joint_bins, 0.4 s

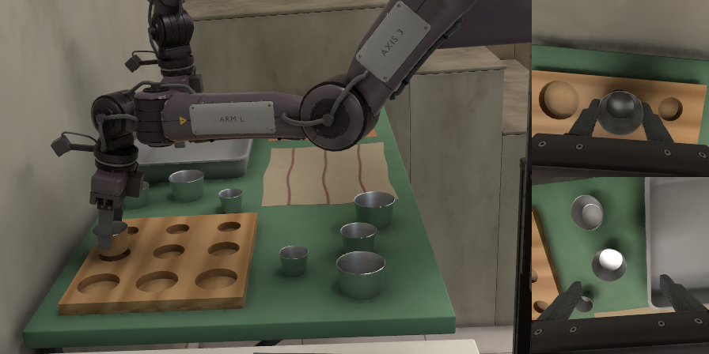R joints 82 37 -96 72 -77 -3 126, 560 -239 132, 0 0 -100, 0 -100 0, 110. L joints 34 -6 -19 57 -5 -78 24, 642 65 59, 22 0 -97, 1 -100 0, 57. Torso joints 837. Base. Camera 272 1133 556, 9 -93 -36, -99 -7 -8

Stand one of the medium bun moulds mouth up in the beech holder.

128 128 128 128 128 128 128 255 129 128 127 120 129 135 128 126 128 128 128 128
